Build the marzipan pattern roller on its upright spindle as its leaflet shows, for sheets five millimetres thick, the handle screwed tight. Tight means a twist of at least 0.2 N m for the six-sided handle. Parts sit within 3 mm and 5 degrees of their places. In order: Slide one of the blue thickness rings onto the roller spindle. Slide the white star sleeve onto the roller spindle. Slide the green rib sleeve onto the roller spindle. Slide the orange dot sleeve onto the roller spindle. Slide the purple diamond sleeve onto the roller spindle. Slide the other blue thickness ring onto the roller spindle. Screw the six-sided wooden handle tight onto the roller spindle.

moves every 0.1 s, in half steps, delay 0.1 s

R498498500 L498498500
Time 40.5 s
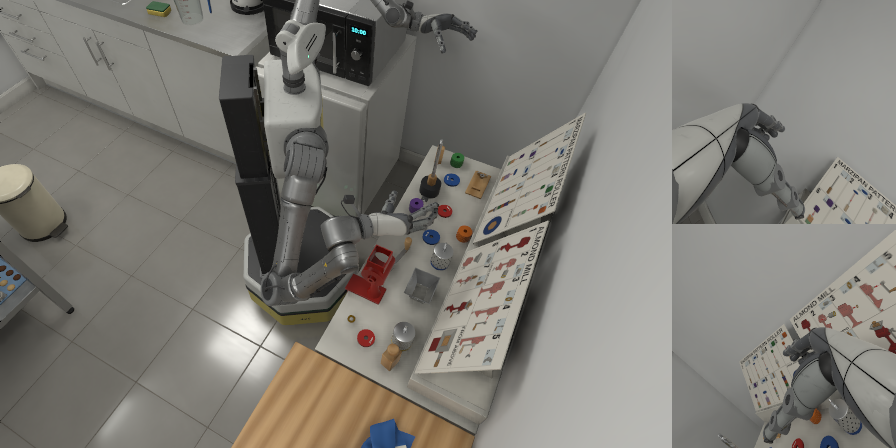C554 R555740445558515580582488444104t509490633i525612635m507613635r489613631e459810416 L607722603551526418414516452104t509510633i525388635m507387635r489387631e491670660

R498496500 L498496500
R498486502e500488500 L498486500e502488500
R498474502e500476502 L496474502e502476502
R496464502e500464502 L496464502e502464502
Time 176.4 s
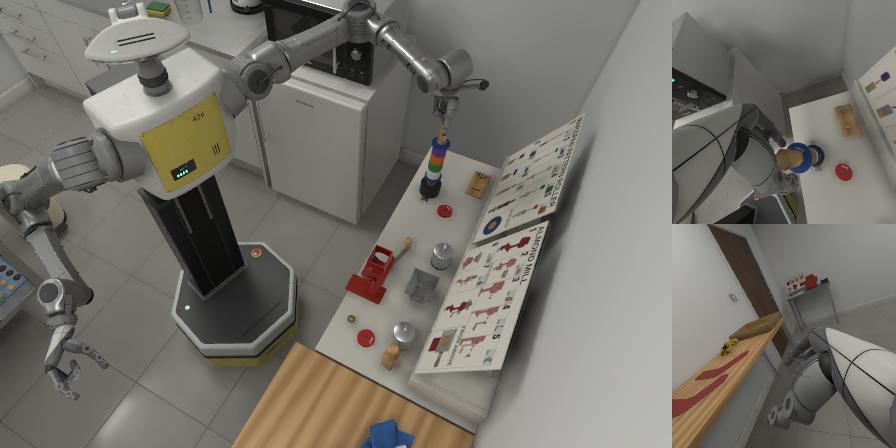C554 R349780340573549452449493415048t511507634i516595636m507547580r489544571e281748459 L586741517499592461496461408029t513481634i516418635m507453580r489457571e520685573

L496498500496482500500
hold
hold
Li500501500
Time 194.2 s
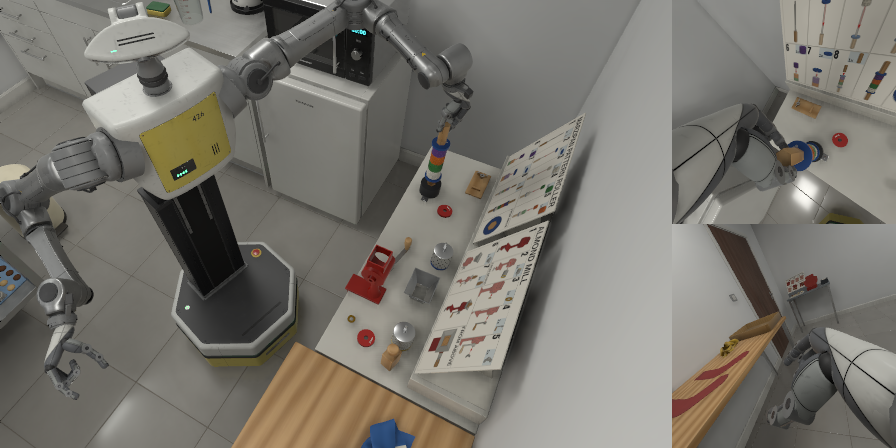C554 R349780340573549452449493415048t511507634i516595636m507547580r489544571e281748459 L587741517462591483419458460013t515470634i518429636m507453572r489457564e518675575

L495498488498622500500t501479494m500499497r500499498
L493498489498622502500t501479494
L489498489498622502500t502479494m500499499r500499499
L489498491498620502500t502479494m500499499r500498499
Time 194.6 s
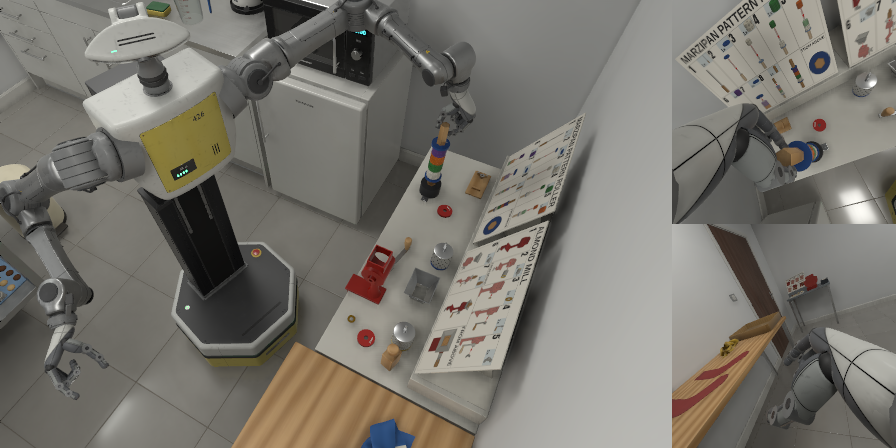C554 R349780340573549452449493415048t511507634i516595636m507547580r489544571e281748459 L587741516463591519418458538013t515470634i518429636m507452569r489455561e518677574

L486498495500622502500t502479494
L486498497502622502500t502479494
L486498499502622502500t502479494
L486498501502622502500t502479494
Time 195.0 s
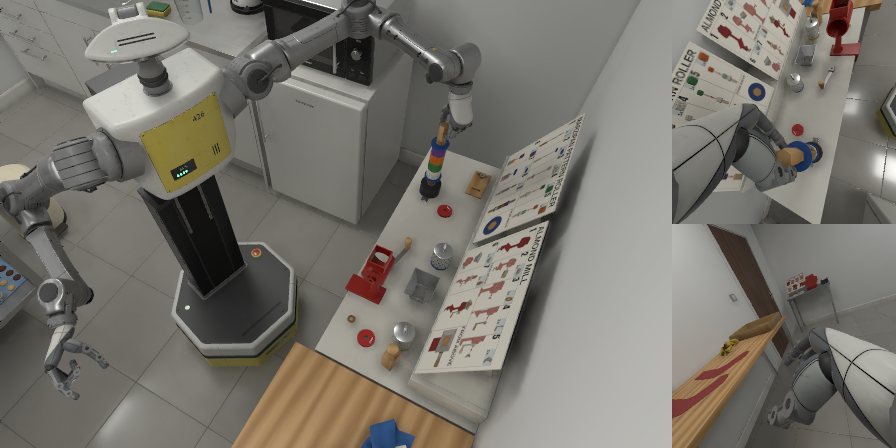C554 R349780340573549452449493415048t511507634i516595636m507547580r489544571e281748459 L586741516491591541477458588014t515470634i518429636m507451568r489453560e520682573

L486498505502622502500t502479494
L487498507502620502500t502479494
L489498509502622500500t502479494e511508487
L491498511504622500500t502479494
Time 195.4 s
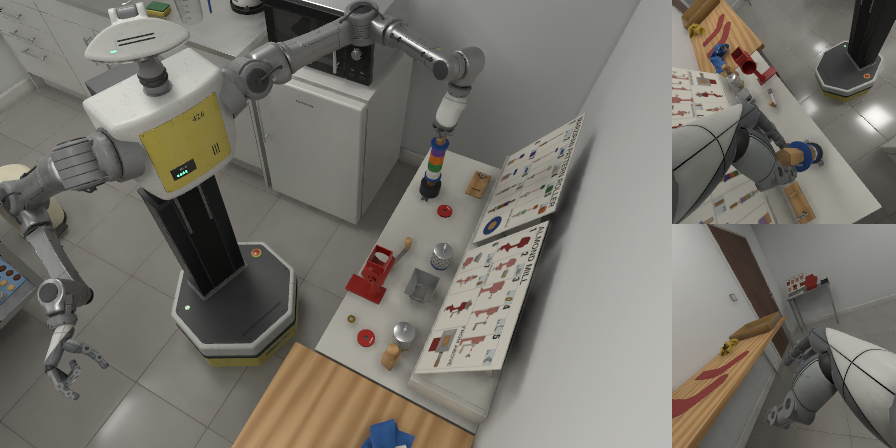C554 R349780340573549452449493415048t511507634i516595636m507547580r489544571e281748459 L585742516526591533554459573014t515470634i518430636m507451568r489453560e523686570

L493498513504622500500t502479494
L497498512502620500500t502479494
L501498512502620498500t502479494
L501498510502618498500t502479494
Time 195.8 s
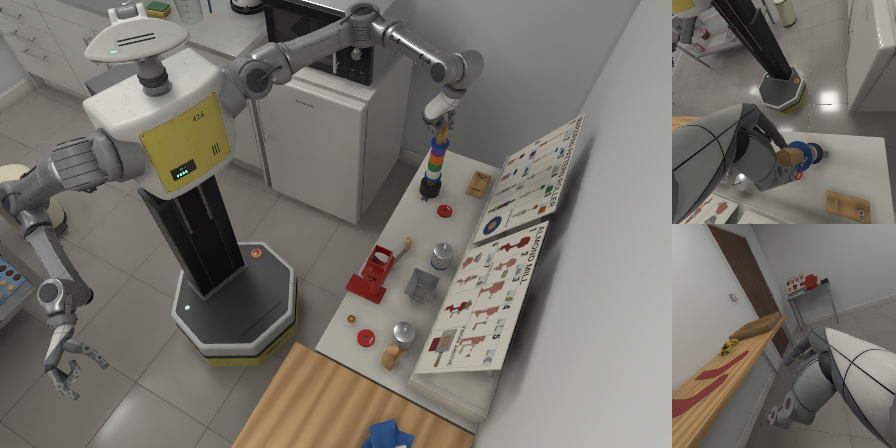C554 R349780340573549452449493415048t511507634i516595636m507547580r489544571e281748459 L585742517542591501591458504014t515470634i518430636m507451568r489453560e523687570

L501498508502600498500t502479494
L503498506502574498500t502479494
L500498502502542498500t502479494
Lt502479494
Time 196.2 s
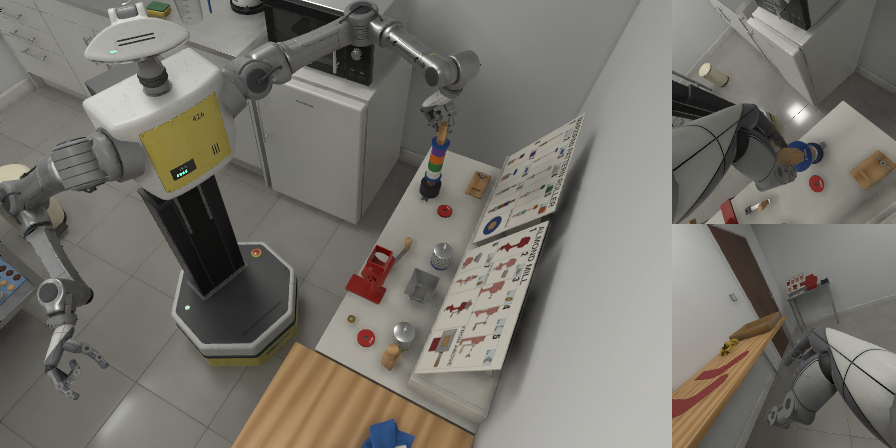C554 R349780340573549452449493415048t511507634i516595636m507547580r489544571e281748459 L585742517532591473571459443013t515470634i518430636m507451568r489453560e522686571

Lt502479494
hold
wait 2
L498498500498500498500t502489498i501512497
L498496500t500499500i500501500
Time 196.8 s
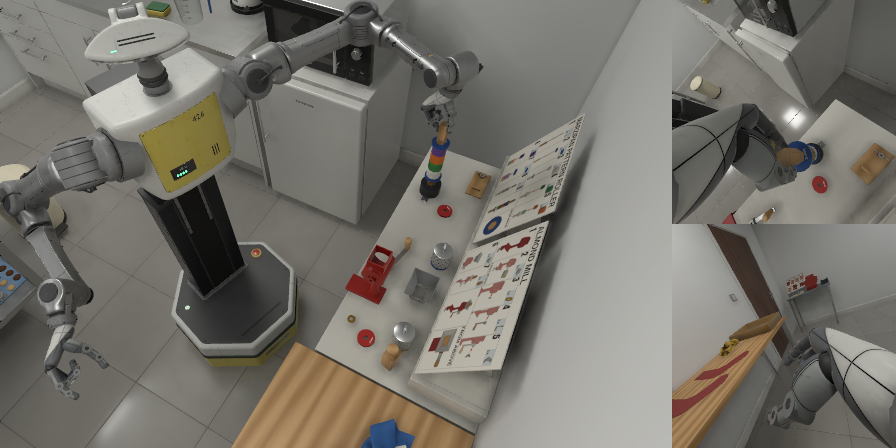C554 R349780340573549452449493415048t511507634i516595636m507547580r489544571e281748459 L585742517530591472567459438013t515470634i518430636m507451568r489453560e522686571

Lt500501500i500499500
L498496500500498498500
L498498500500488498500i500500499
L496500498500474500500t500500499i500499500
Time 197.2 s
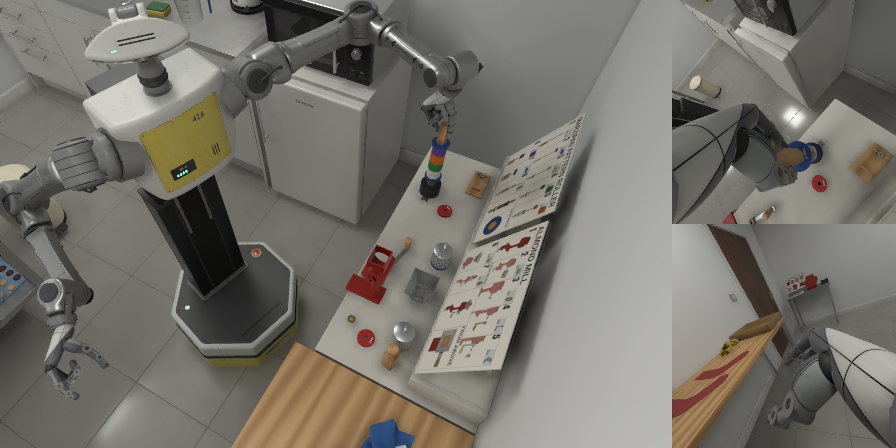C554 R349780340573549452449493415048t511507634i516595636m507547580r489544571e281748459 L585741517531591471567458439017t515473634i517428636m507451568r489453560e522686571

L494498497500452500500t499504500i500495500m500500501
L493498495500428500500t499509500i500490500m500501506r500502505
L495498492500404500500i499491500m500502508
L495498488500388500500i499496500m500502508r500501506e503500494
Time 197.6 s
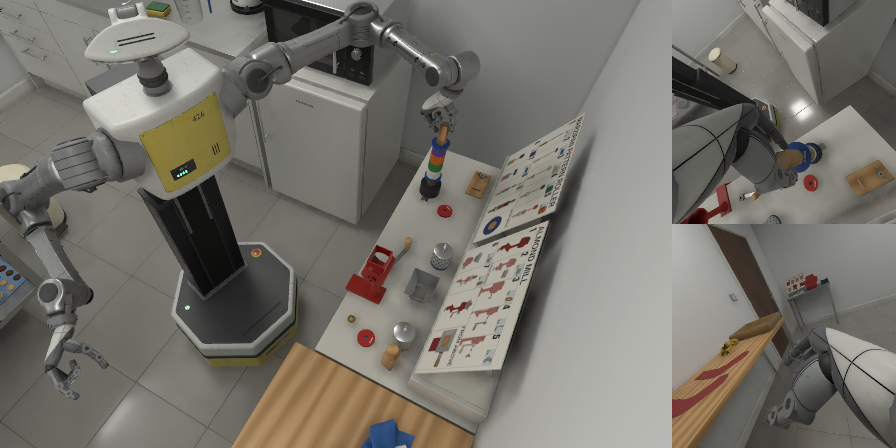C554 R349780340573549452449493415048t511507634i516595636m507547580r489544571e281748459 L585742517539591484583458464024t514477634i517422636m507452570r489454561e523687570

L497498488500382498500t500501500m500500506r500501506
L499496490500380498500t500499500r500501505
L501496492498380500500m500499502
L503496492498380500500r500501502
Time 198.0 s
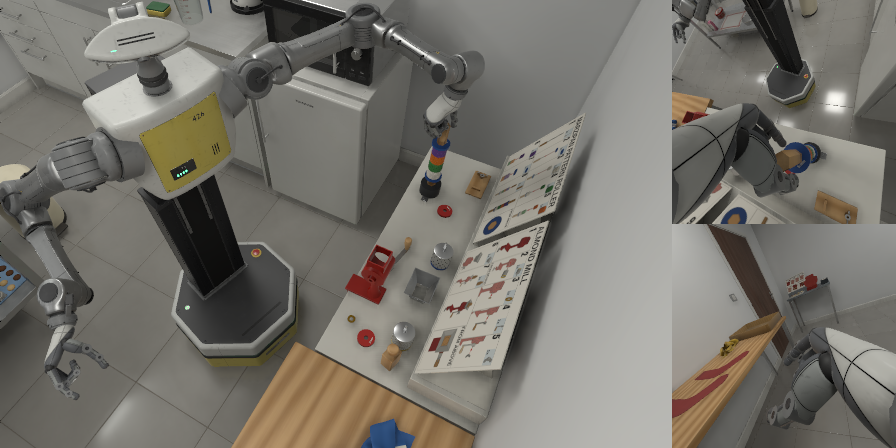C554 R349780340573549452449493415048t511507634i516595636m507547580r489544571e281748459 L585742516538590519582457538029t513481634i516418636m507453579r489456570e524687569

L505498493498380498500m500500501
L508498495498380498500
L508496497500380498500
L508496501500380498500
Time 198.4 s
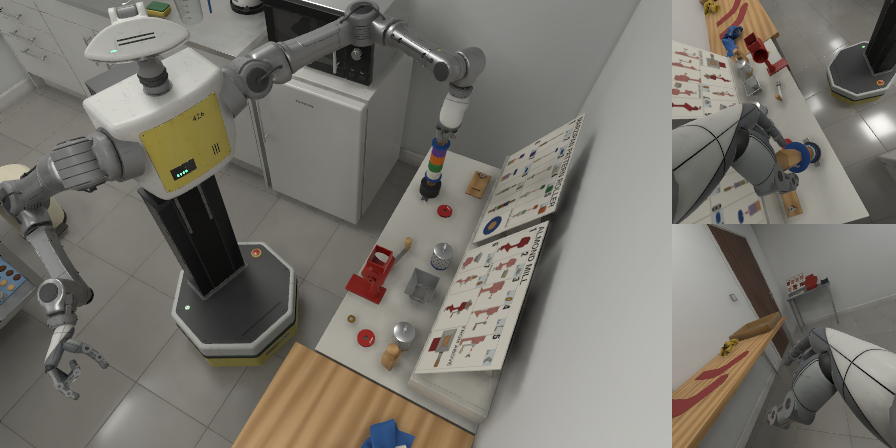C554 R349780340573549452449493415048t511507634i516595636m507547580r489544571e281748459 L586742516510591541523458588029t514480634i516418636m507453580r489457571e523686570

L508496503500380498500
L507498505500380498500
L505498508500380498500
L505496510500380496500
